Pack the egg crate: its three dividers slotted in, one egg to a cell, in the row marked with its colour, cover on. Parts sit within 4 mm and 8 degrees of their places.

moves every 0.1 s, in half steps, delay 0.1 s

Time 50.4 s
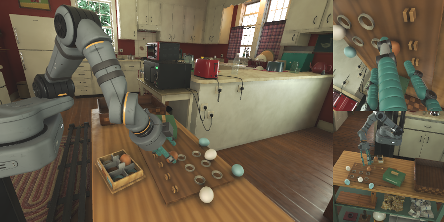C520 R506590379538576552455565438063e445489363

R512528521498498501500
R511526519499500498492
R510522517499500498500
R508520516
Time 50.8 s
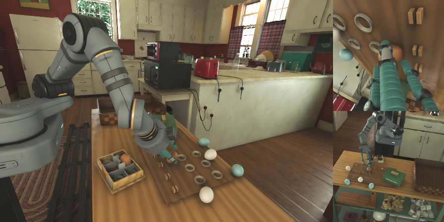C520 R508596384537577552456564437049e449493364

R504514509
R503506505
hold
hold
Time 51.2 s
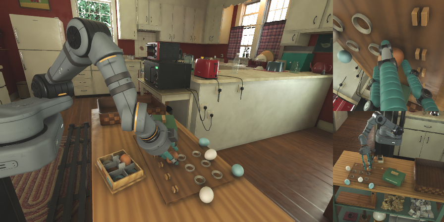C520 R509598386537577552456564437049e450495365

R500500500500500500492
hold
hold
hold
R499502498500500500497
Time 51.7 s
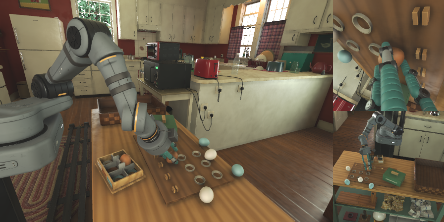C520 R509598386537577552456564437043e450495365

hold
hold
hold
R503492501497504508500
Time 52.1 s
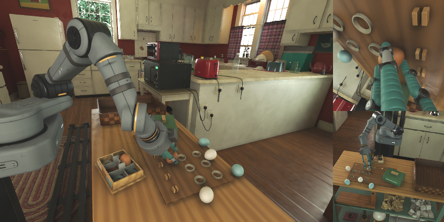C520 R509598386537577552456564437042e450495365

R503482501496508515500
R508482503493514523500
R509490505491520528500
R512494506491522531500
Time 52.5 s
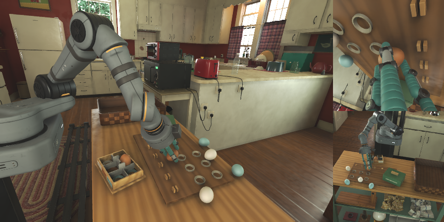C520 R510595386531583547443555439042e452491368

R512496506491520531500
R513496505491520531500
R512496507492522530500
R512496506492522530500
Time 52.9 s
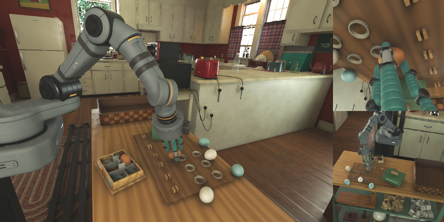C520 R513594387517592536424535446042e458487374

R512498506491522531500
R512498506491522533500
R511498508491522531500
R512498506492522530500
